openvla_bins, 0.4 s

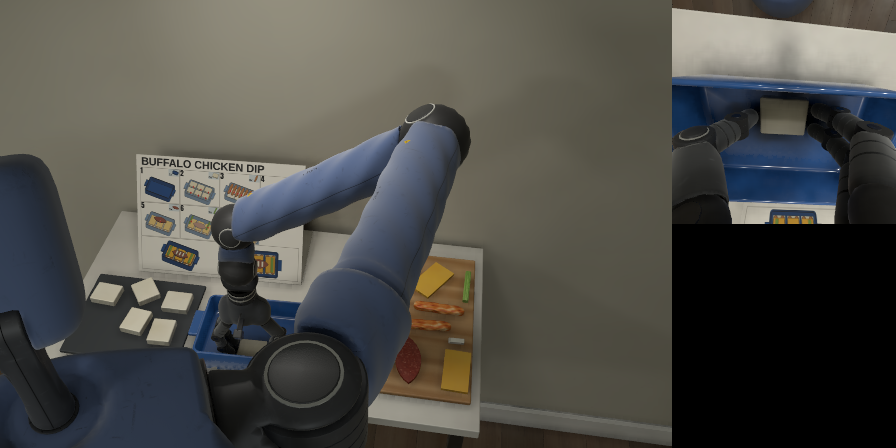R -191 276 1580, 2 72 70, -99 -8 11, 68, tips 0 -46 177, 15 45 178, -15 44 178. Camera 1332, -2 -72 -70

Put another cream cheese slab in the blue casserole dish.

112 87 102 128 121 120 107 128 131 128 128 126 128 128 125 128
